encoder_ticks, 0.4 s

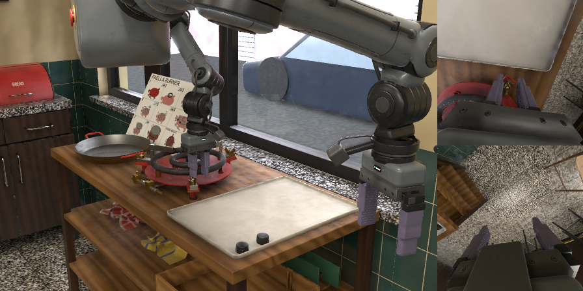R joints -28 91 11 108 -73 -4 108, 336 -519 1117, 0 0 -100, 0 -100 0, 94. L joints 65 56 -118 122 -51 -37 -106, 240 255 955, 0 0 -100, -96 -29 0, 30. Torso joints 649. Base. Camera -124 -1126 1484, 28 91 -30, 95 -30 -1
1726,3086,2170,3280,1218,1998,3278,94,2783,2682,701,3438,1465,1629,840,30,649,0,0,2048

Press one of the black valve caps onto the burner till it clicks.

1731,3083,2171,3280,1212,1997,3277,94,2740,2539,795,3393,1343,1625,1496,50,648,0,0,2048
